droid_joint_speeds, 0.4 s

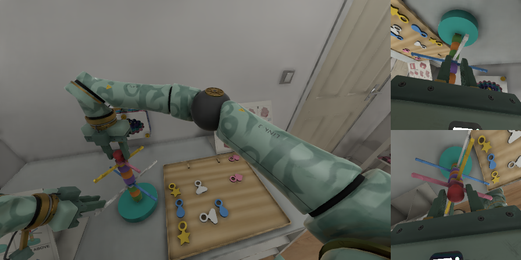R joints 103 -2 -89 57 -123 116 48, 536 32 299, 0 0 -100, -45 -89 0, 41. L joints 71 54 -77 120 -128 61 -7, 472 123 197, 35 -52 -78, 83 56 -1, 20. Torso joints 363. Base. Head -27 34. Camera 136 -40 618, 73 -38 -57, -46 -89 0

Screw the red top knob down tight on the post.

[0.08, 0.01, -0.14, 0.01, 0.23, -0.13, -2.03, 0.63, 0.01, 0.00, 0.00, 0.01, 0.00, 0.01, 0.00, 0.82, -0.003, 0.000, 0.000, 0.000, 0.00, 0.00]
